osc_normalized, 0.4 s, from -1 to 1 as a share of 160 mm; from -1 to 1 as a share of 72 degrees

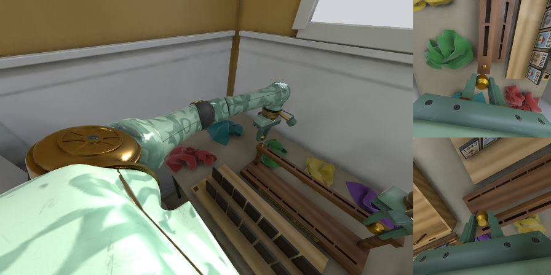R 543 -120 964, 0 1 -100, 22 98 0, 26. L 595 292 963, -1 0 -100, -99 16 1, 26. Base. Camera 108 66 1405, 45 58 -68, 79 -61 0

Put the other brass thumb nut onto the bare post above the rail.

[0.350, -0.290, 0.003, -0.002, 0.000, -0.065, 0.98, 0.000, 0.000, 0.000, 0.000, 0.000, 0.000, 1.00, 0.000, 0.000, 0.000]
